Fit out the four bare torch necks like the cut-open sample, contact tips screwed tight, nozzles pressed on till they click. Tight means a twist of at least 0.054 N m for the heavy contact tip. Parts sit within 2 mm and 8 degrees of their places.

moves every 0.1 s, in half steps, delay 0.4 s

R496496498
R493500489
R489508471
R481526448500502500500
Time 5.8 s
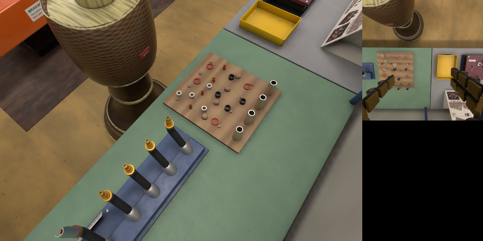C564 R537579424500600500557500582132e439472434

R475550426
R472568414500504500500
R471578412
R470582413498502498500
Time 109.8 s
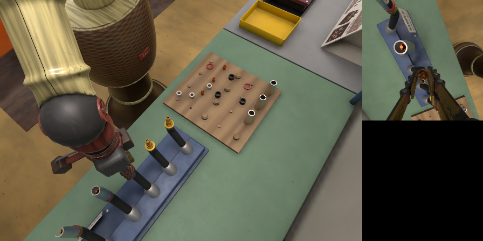C564 R460637286500600500450500587025e438503367

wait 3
R500496502
R500494502
hold
hold
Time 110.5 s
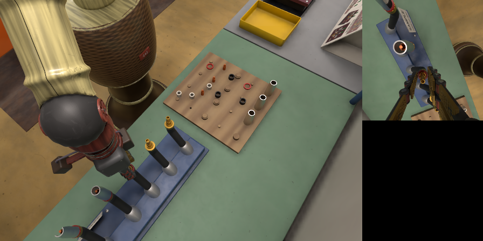C564 R460637287500600500450500587033e438503367

hold
hold
hold
R501494506
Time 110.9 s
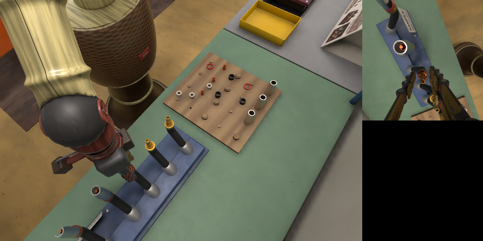C564 R460637286500600500450500587036e438503367

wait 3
R498476502
R503450506
R514428521
R532424541500498500494
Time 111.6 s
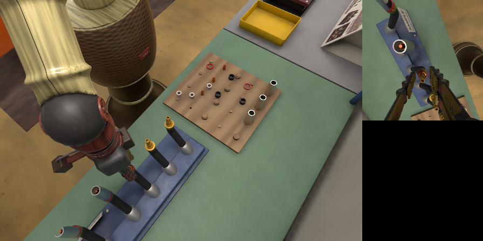C564 R460637287500600500450500587036e438503367

R555444569500496500500
R573470589
R582492599502496500500
R584500598502496500500
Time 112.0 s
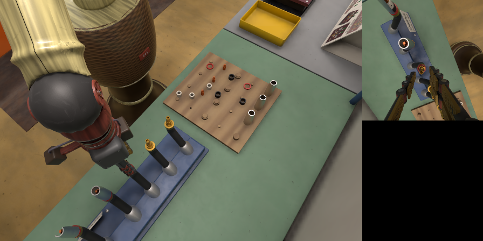C564 R463625291500600500450500587036e438496375

R582508599502496500500
R580512601502496500500
R580520601502494498500
R582524599
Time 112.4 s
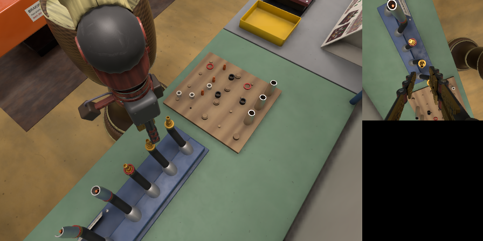C564 R477621307500600499448500585032e441491384

R580532597502496498500
R577540593502496498500
R575552591502496498500
R571560586502496498500
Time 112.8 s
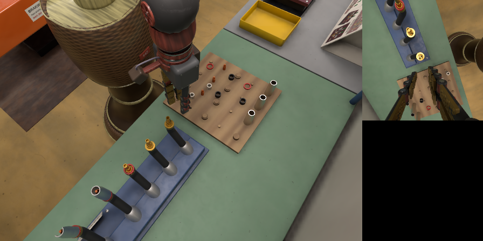C564 R495625328499600499445500584030e447489394

R564574580502496498500
R557586571500496498500
R543598554500496498500
R530596537502496498500
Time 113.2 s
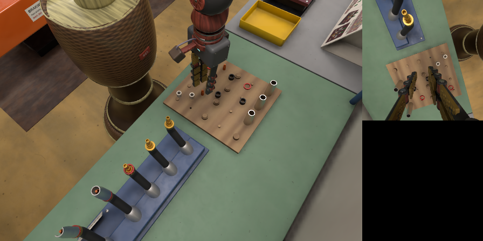C564 R513636349499600500443500582030e459492399

R514580521
R503554508
R496528502
hold
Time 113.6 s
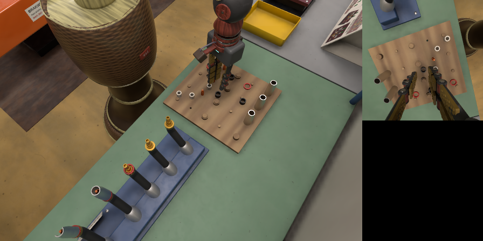C564 R523653360499600499441500581030e470499399

hold
hold
hold
hold
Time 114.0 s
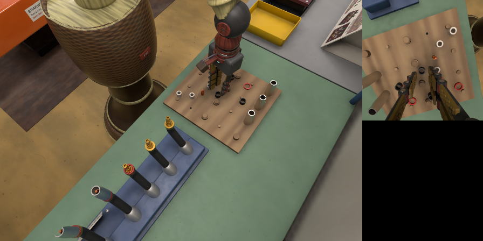C564 R524664362500600500440499580030e476507396

R498498498
R498498496
hold
hold
hold
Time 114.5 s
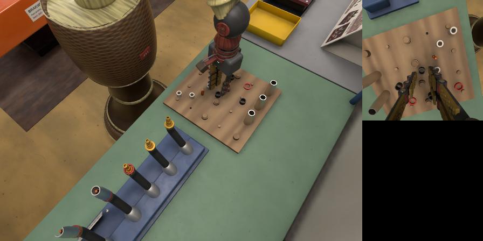C564 R524664362500600500440500580030e476507396

R498512498
R498528498
R496532498
R498522498
R496508500
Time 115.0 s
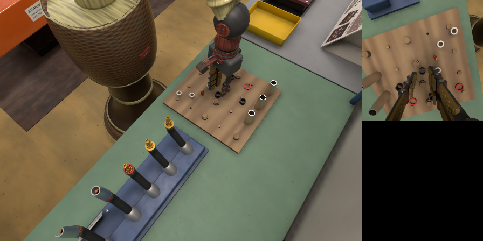C564 R524664362500600500440500580030e476507395

R496500502
hold
R498498500500500500485
hold
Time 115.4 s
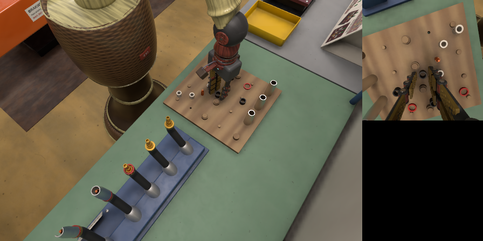C564 R524670361500600500440499580030e479511393

hold
hold
hold
hold
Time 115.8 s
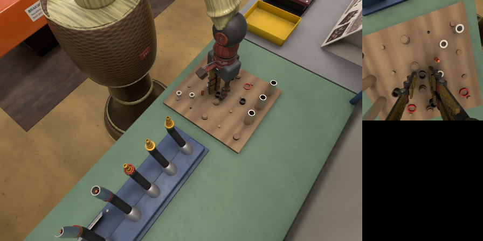C564 R524671362500600500440500580030e479512393

hold
R498496500500500500494
hold
hold
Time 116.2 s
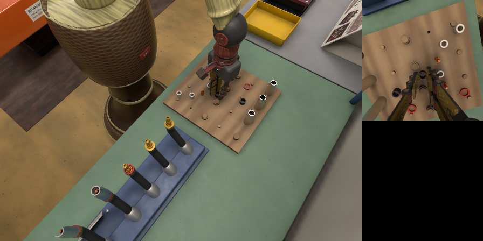C564 R524671362500600500440500580019e479512393

hold
hold
R498476498
R496450498
R493418495
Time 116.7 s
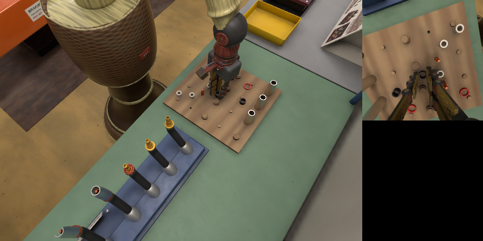C564 R524670362500600500440500580019e479512393

R485398487500502500500
R475388470500504500500
R461392453
R448406439500504502500
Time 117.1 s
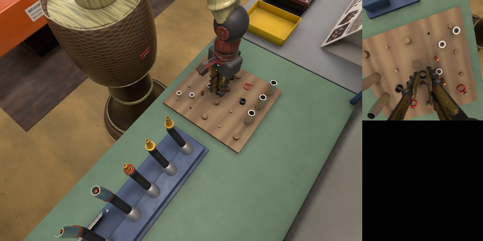C564 R524664361500600500440500580018e477508395

R437418428500504502500
R430430418500504502500
R426440415500504502500
R421450411500504502500
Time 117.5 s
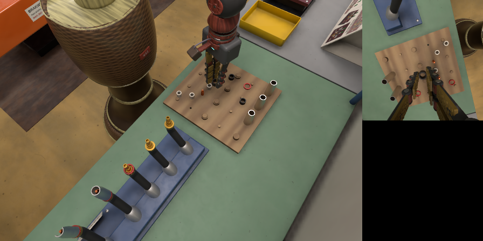C564 R518642355501600500442501581019e465496399

R419460409500504502500
R419466405498506502500
R419472405
R417478406498504502500
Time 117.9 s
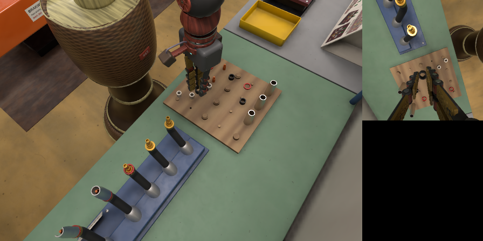C564 R501627335501600501445500583019e451489397

R417484406498504502500
R416490404498504502500
R417496406
R421504411498504500500
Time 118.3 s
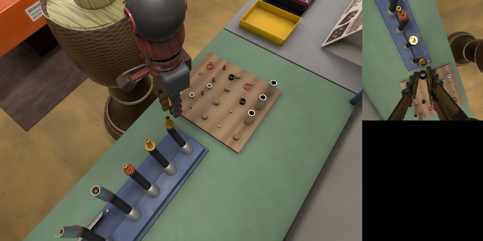C564 R487622318501600501447500585019e446489392

R428512421
R448520443
R468520465
R485512487
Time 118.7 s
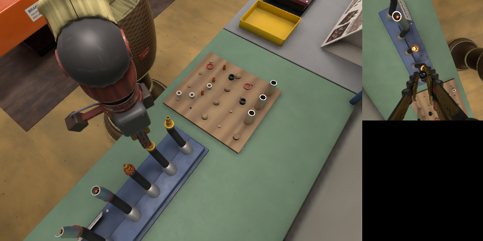C564 R469620298500600501449499586019e440492381

R496502498
hold
hold
R498498502
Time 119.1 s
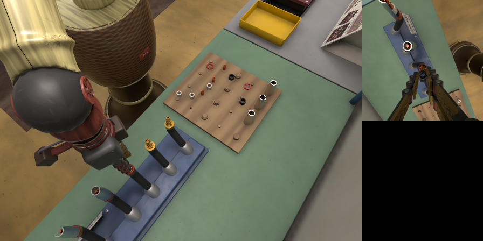C564 R460625286501600501450500587019e436498371

hold
R498496504
R501496506
hold
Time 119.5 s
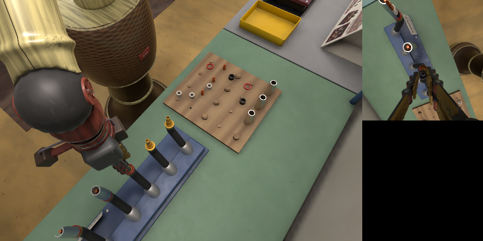C564 R460625286500600500450500587019e436498371

hold
hold
R498512504
R498528504
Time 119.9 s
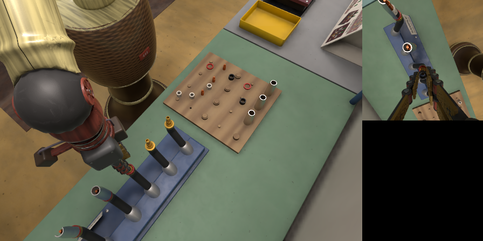C564 R460625287500600500450500587019e436498372

R500536504
R500532502
R500524504
R498516504
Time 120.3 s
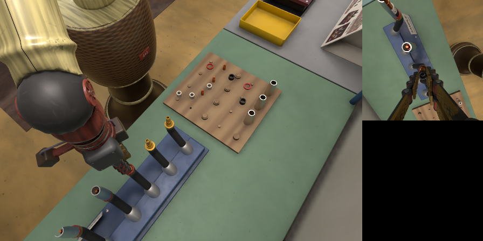C564 R460628287500600500450500587019e437499370

hold
hold
hold
hold
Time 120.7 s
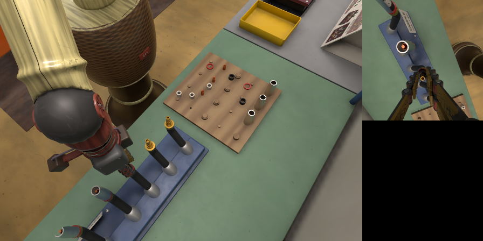C564 R460634287500600500450500587018e437501368

hold
R500496504
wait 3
R500496504500500502514
R498496504500500502511
R498496504500500500500
hold
hold
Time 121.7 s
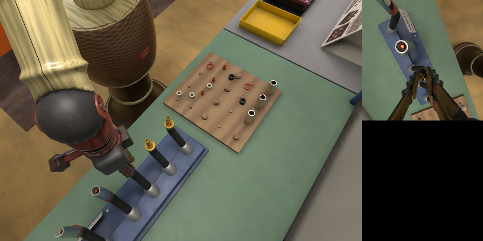C564 R460635287500600500450500587018e438502368

hold
hold
R500496502
hold
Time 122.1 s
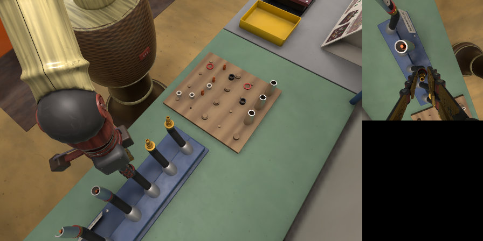C564 R460635287500600500450500587029e438502368

hold
R500474502
R501452508
R511436531
R520440562500500500497
R533456589
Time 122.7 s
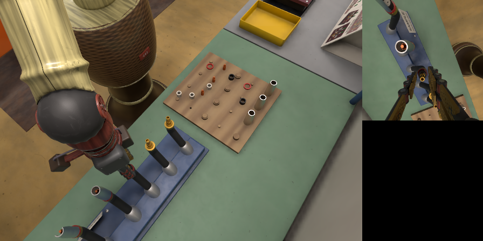C564 R460635287500600500450500587030e438502368

R541478609
R543496616
R543504616502502500500
R543514616
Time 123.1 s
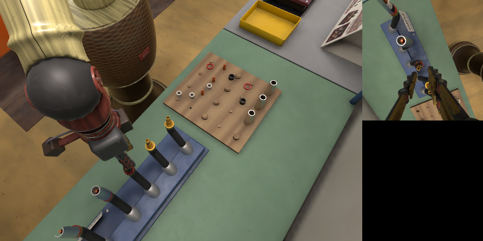C564 R462624293500600500450500587030e437495376

R543522616
R541532615
R541540611
R538552605
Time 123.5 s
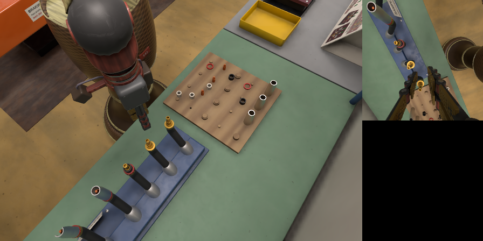C564 R471622316499600499451501587027e438487392

R536564599
R530580587
R527592574502502498500
R519600554
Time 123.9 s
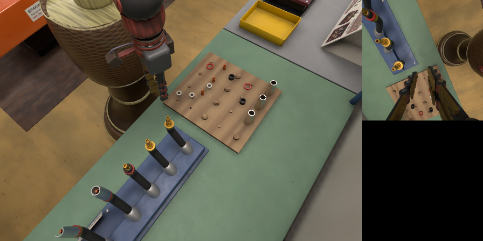C564 R480629340499600499451500587027e441485402

R512598537
R504578518
R501552506
R498524502
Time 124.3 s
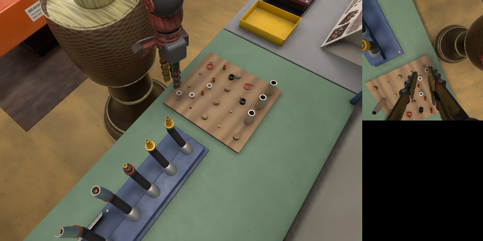C564 R487645358499600499452500588027e449490403

hold
hold
R498498500
hold
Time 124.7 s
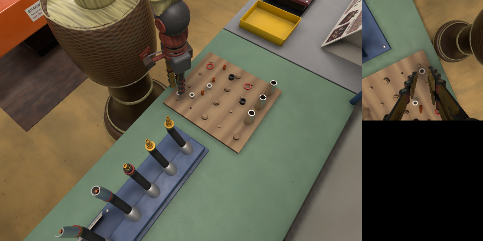C564 R489662363499600500452499588027e458499396

R498500498
R498500496
R498500498
hold
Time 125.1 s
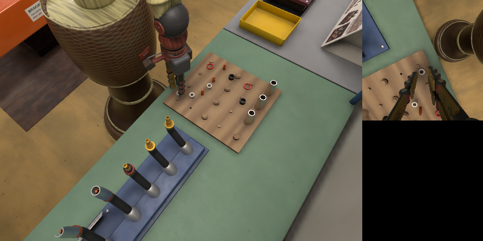C564 R489663363500600500452500588027e458499395

hold
R498510500
R498524500
R498528500
